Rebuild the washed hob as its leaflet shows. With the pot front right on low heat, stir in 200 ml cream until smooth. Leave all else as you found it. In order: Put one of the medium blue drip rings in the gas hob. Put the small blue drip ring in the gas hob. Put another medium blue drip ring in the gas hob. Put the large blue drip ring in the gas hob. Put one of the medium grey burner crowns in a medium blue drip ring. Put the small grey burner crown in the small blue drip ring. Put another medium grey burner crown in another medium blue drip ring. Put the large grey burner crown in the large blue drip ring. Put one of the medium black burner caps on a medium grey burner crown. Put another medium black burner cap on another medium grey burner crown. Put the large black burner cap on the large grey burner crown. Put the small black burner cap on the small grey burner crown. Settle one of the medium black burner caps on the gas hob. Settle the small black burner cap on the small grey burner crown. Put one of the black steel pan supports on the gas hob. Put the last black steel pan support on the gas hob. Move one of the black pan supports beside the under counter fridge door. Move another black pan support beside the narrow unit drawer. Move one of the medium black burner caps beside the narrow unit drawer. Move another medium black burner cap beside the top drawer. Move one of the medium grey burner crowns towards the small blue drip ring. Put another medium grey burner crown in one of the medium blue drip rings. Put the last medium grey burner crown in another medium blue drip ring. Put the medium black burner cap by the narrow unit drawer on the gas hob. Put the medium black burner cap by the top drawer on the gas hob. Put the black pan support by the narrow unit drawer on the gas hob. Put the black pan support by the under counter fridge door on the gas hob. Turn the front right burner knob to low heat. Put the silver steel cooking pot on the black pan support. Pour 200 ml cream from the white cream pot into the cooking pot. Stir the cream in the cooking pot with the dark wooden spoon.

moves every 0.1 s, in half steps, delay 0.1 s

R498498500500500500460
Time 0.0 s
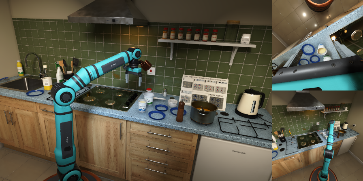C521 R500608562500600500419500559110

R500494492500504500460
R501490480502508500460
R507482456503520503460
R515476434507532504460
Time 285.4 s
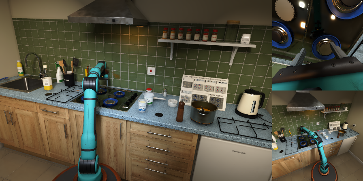C521 R415663700501600499403501476083

R467510539502480500500
R489516518
hold
R500504500
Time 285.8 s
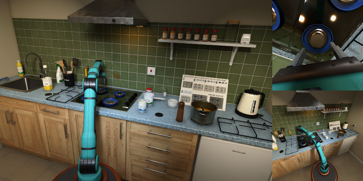C521 R407663709501600500408501461083

R500500498
hold
hold
R500510498
R503524497500500502500
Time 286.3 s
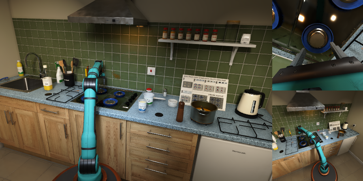C521 R407664710501600500408501461083

R503546497500502502500
R505560497
R503564497
R503558497
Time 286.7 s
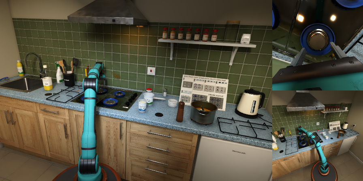C521 R407670710500600500408500462083

R501548496
R500538498
R499524498
hold
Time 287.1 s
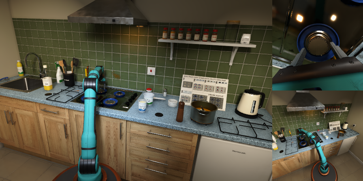C521 R407679710500600500408500462083

hold
hold
R500498498500500500460
R500498498500500500460
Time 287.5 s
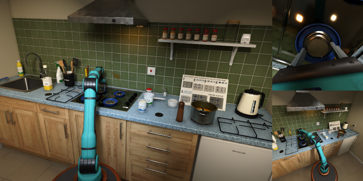C521 R407681710500600500408500462083

R500498498500500500460
R500496498500500500490
R500496498500500500490
R500496498500500500490
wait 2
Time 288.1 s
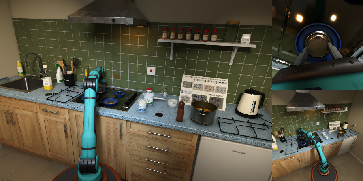C521 R407681710500600500408500462066

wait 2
R505486489
R511474482
R518456471
R524446463502502500500
R534452438500508500500
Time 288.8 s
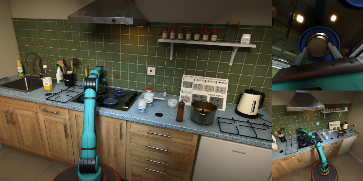C521 R409677707500600500408500462066

R547464411500512500500
R561474381500516500500
R572478361500520500500
R575480350500522500500
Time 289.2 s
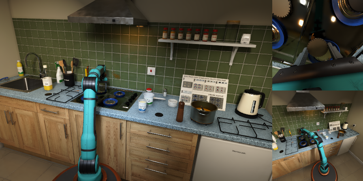C521 R417672694500600500405500468066

R578482344500522500500
R578482344500522500500
R578480344498522500500
R578480346498522500500
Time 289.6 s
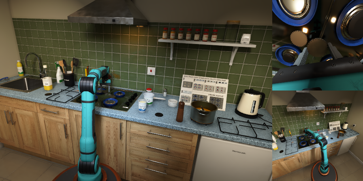C521 R429669669499600500402499480066

R575482350499520498500
R570484363499520498500
R558490383499516498500
R541504420498512500500
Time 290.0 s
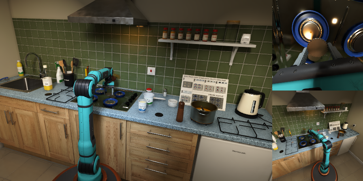C521 R441667646499600500400499492066

R524518453
R510518478
R504512491
hold
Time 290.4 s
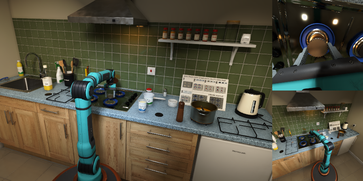C521 R445669638499600499400499496066

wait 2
R499506498
R499516498502500499500
R500532498
R500542498
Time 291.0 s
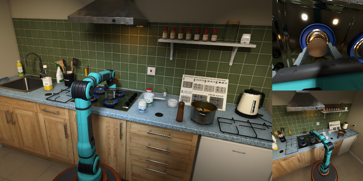C521 R445671638500600499400500496066

R500542498
R500536498
R500528498
R500522498
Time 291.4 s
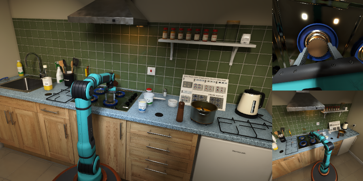C521 R445677638500600500400500496066

R500514498
R500508498500500500510
hold
hold
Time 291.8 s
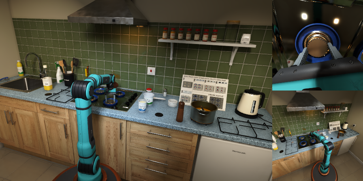C521 R445681638500600500400500496075

hold
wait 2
R500484498
R500468502
R499450518
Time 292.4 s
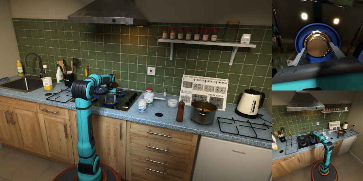C521 R445681638500600500400500496076

R502440542
R505442580
R507448613
R506456625
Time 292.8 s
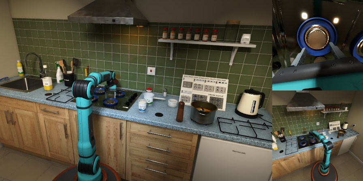C521 R445672644500600500400500496076

R505464621500500500506
R503470596
R502478566
R503486538
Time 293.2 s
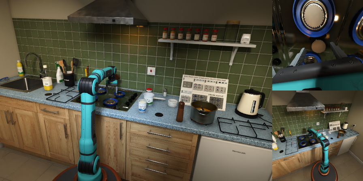C521 R446666663500600500400500496082

R502492517502500500500
hold
hold
hold
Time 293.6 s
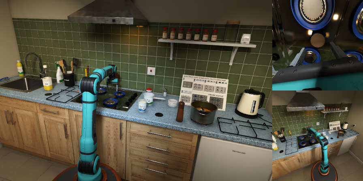C521 R447665668500600500400500496082

R500510498
R500524498
R500546498
R500564498500498500500
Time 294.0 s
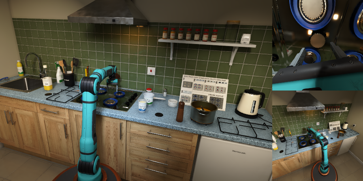C521 R447667669500600500400500496082

R499568498
R499562498
R499550498
R501540496
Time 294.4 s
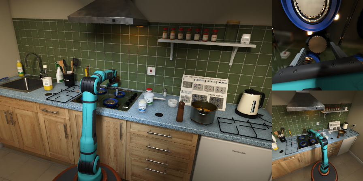C521 R446678669500600500400500495082

R501524496
R501512496
hold
R500498498
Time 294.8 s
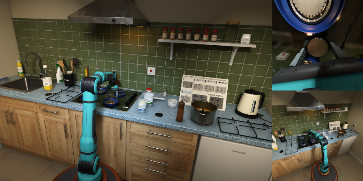C521 R446682669500600500400500495082

R500498498500500500460
R500496498500500500460
R500496498500500500460
R500496498500500500490
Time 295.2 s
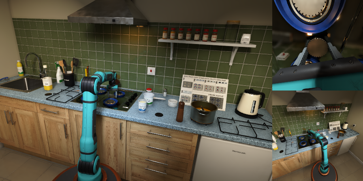C521 R446682669500600500400500495067

R500498498500500500490
R500498498500500500490
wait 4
R499482498
R498466500
R487448509502498500500
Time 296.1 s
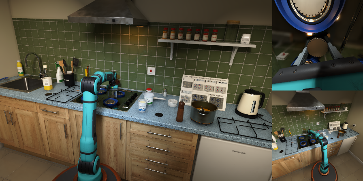C521 R446682669500600500400500495066

R473440524502494500500
R445444554500486500500
R420456581500480500500
R397466604500474500500
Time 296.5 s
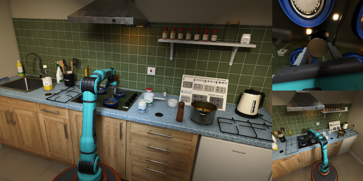C521 R441673674500600500400500490066

R386472618500470500500
R378472622500470500500
R378474624502470500500
R387478612501472502500
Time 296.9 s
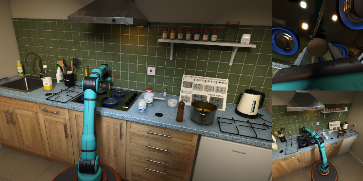C521 R423669693501600500403501474066

R403484597501476502500
R431500567500482502500
R459514539
R482516516
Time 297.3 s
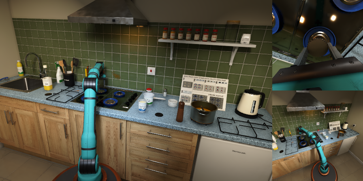C521 R408667708500600500407500462066

hold
R498502500502500500500
hold
R500498498
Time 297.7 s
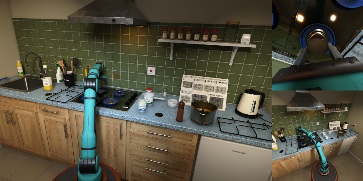C521 R407669710500600500408500461066

hold
R501500496
R501510496
R501522496
R502536499
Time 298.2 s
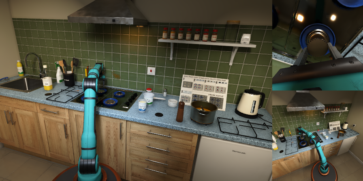C521 R407670710500600500408500461066

R502542499
R502540499
R501532496
R501526496
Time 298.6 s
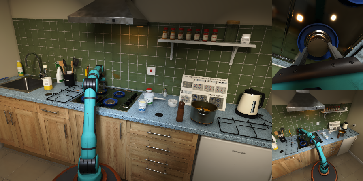C521 R407677710500600500408500461066

R501518496
hold
R500502498500500500510
hold
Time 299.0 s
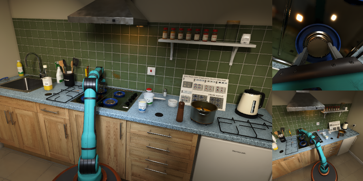C521 R407681710500600500408500461066

hold
hold
hold
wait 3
R499482498
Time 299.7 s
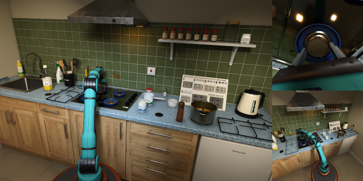C521 R407681710500600500408500461076

R495466497
R476450490500504500500
R451442481500508500500
R412444472500514500500
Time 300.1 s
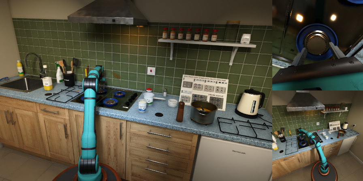C521 R405676709500600500407500462076

R377450463500518500500
R351456454500522500500
R337456451500526500508
R332458447500526500500
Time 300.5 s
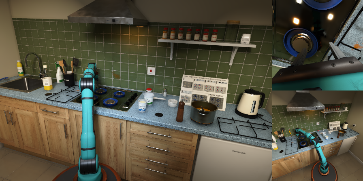C521 R386668704500600500404500472078

R330460447500526500500
R327466448500526500500
R325472448500528502500
R325478448500528502500
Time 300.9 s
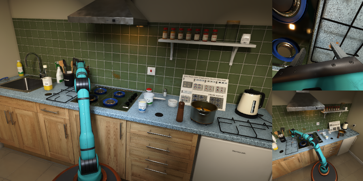C521 R359663696501600500401501486084

R326484446500528502500
R326490446500526500500
R324494445500526500500
R324502445500526500500
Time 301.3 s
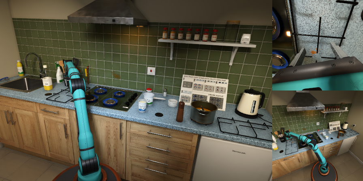C521 R331660688501600500400501502084

R325506448501526502500
R325512448501526502500
R329512449500526502500
R343514452500524502500
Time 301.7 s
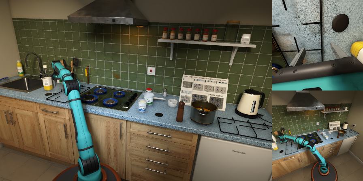C521 R302662680501600501401501517084

R364512458500520502500
R397508466500516502500
R428502476
R458500485500506500500
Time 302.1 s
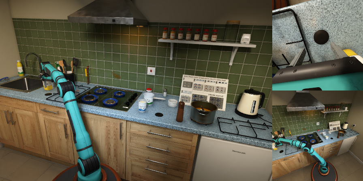C521 R281664674500600500404500528084

hold
hold
hold
hold
R500510498
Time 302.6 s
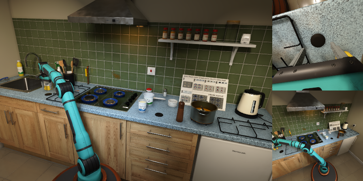C521 R277664673500600500404500530084

R500524498
R500548500500500502500
R502562500
R502566500
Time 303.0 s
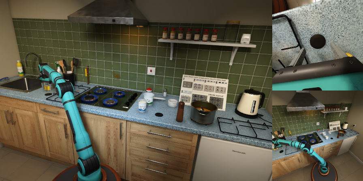C521 R277669673500600500404500530084

R500560500
R500550498
R500540498
R500524498
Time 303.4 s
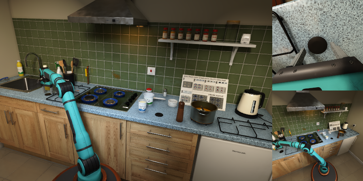C521 R277679673500600500404500530084

R500510498
hold
hold
R501498496500500500460
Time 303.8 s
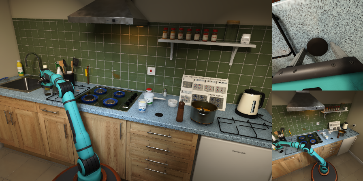C521 R277682673500600500404500530084

R501498496500500500460
R501498496500500500460
R500498498500500500490
R500498498500500500490
R500498498500500500490
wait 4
R500484498
R502468499
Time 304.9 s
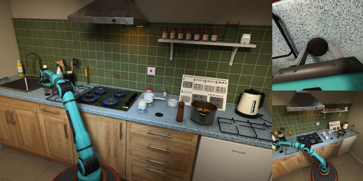C521 R277682673500600500404500530069

R512446501
R528432503500496500500
R557426512500490500500
R587428522500486500500
